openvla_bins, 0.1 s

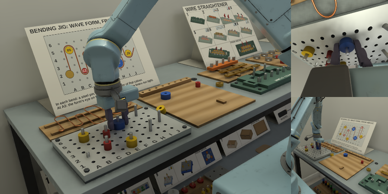R -86 70 743, 7 93 36, 80 -27 53, 33. Camera 368, -6 -93 -37

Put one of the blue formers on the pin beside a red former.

128 128 128 129 129 127 170
